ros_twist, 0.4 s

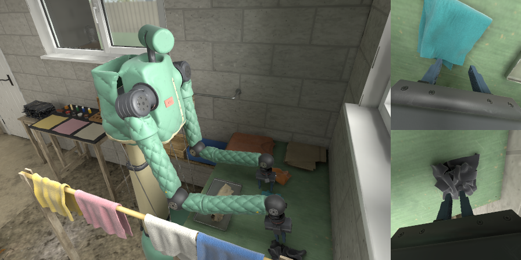R 819 -303 937, 24 -4 -97, 97 0 24, 18. L 698 74 862, 8 0 -100, -100 1 -8, 59. Base. Camera 769 -1052 1974, -36 77 -53, 92 39 -6

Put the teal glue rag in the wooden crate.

right_twist: {linear: {x: 0.000, y: 0.000, z: 0.000}, angular: {x: 0.00, y: 0.00, z: 0.00}}
right_gripper: {position: 0.018}
left_twist: {linear: {x: 0.004, y: -0.004, z: -0.037}, angular: {x: 0.02, y: -0.01, z: 0.00}}
left_gripper: {position: 0.059}
cmd_vel: {linear: {x: 0.000, y: 0.000}, angular: {z: 0.000}}
